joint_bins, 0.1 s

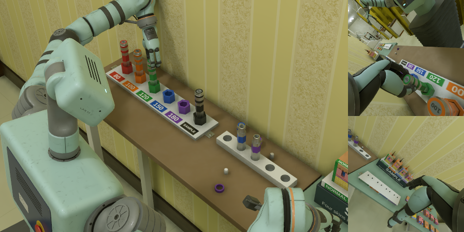R joints 129 135 -83 118 139 -107 47, 318 -471 329, 0 0 -100, 100 0 0, 81, tips 13 -10 103, 18 89 104, 3 90 105. L joints 68 70 -44 56 165 -129 -50, 522 409 122, 0 -1 -100, 20 98 -1, 18, tips 16 -24 104, 20 -57 106, 4 -52 105. Torso joints 225. Base. Camera -212 -875 1237, 39 63 -67, 82 -57 -5

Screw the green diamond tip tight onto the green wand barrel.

128 128 128 128 128 128 128 255 128 128 128 128 128 128 128 128 128 127 127 131 128 128 126 130 9 127 128 128 128 128 128 128 128 128 128 128 128 128
